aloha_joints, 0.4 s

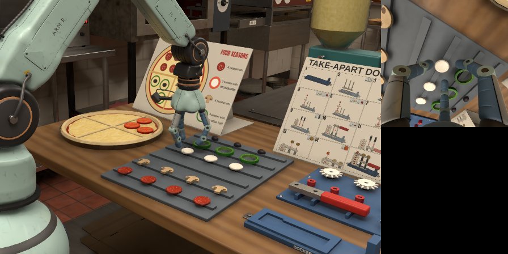R joints 3 27 102 1 44 -7, 489 -26 53, 1 1 -100, 100 5 1, 50, tips 0 -33 146, 29 17 146, -28 17 147. Torso joints 289. Base. Camera -391 -812 500, 71 62 -33, 67 -74 3
[0.057, 0.472, 1.776, 0.026, 0.764, -0.122, 0.35, 0.000, -0.033, 0.146, 0.029, 0.017, 0.146, -0.028, 0.017, 0.147, 0.289, 0.000, 0.000, 0.000]

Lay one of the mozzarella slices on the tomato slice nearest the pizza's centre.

[0.065, 0.467, 1.787, 0.019, 0.753, -0.148, 0.35, 0.000, -0.033, 0.147, 0.028, 0.016, 0.147, -0.028, 0.017, 0.146, 0.289, 0.000, 0.000, 0.000]
